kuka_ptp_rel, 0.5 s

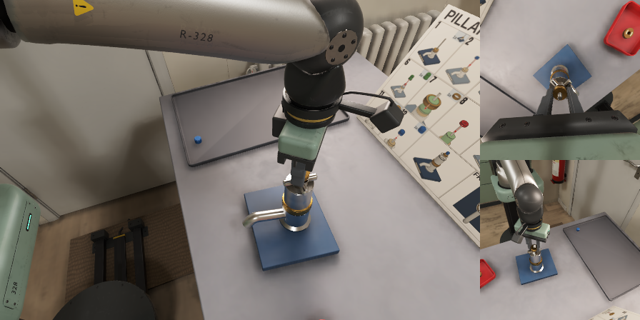R joints 14 44 15 69 -12 69 -136, 674 -57 177, 0 0 -100, -67 -74 0, 27. Torso joints 482. Base. Camera 527 -292 530, 13 63 -76, 95 -31 -9

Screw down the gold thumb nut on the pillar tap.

PTP_REL {A1 -6.02, A2 -0.64, A3 -10.97, A4 0.05, A5 8.48, A6 -0.72, A7 48.94}
GRIP(0.5)
